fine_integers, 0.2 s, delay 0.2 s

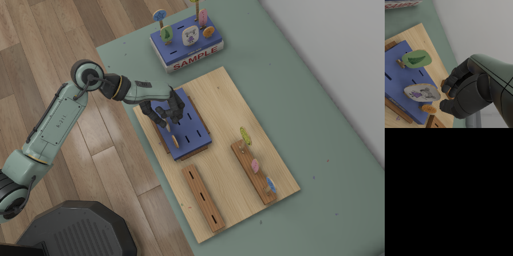R 627 103 937, 5 -55 -83, 100 -4 9, 15, tips 19 39 149, 30 73 150, 9 73 150, -13 49 80. Camera 543 -293 1846, 14 35 -93, 88 -47 -4
62745,10286,93652,19228,18067,-4834,1481,1914,3915,14910,3046,7294,14984,868,7318,14965,-1303,4851,7964

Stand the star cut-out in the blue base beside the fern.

66477,2044,97198,18632,17805,-5550,1885,1914,3715,14810,3046,7494,14984,768,7518,14965,-1300,4860,7924
